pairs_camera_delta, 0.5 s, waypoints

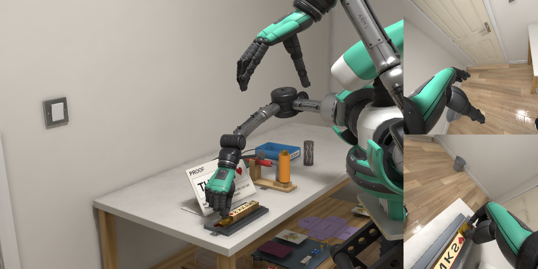R 70 239 1453, 4 96 26, -46 25 -85, 2, tips 14 34 124, 16 58 125, 6 44 74, -10 40 66, -21 39 59. L 139 -100 919, 3 97 25, 100 -2 -4, 96, tips 15 12 123, 21 -106 124, 4 -106 125, -13 -107 122, -28 -104 102. Base. Camera 652, -4 -97 -25

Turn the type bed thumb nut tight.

R: position x=+0 y=+5 z=+3 rotation rx=+2.0 ry=+49.0 rz=+12.9 grip=-2 thumb thumb_x=+2 thumb_y=+3 thumb_z=+0 index index_x=+0 index_y=+0 index_z=+0 middle middle_x=+0 middle_y=+0 middle_z=+0 ring ring_x=+0 ring_y=+0 ring_z=+0 little little_x=+0 little_y=+0 little_z=+0 | L: position x=-1 y=-1 z=+0 | base forward=+0 left=+0 turn_left=+0.0
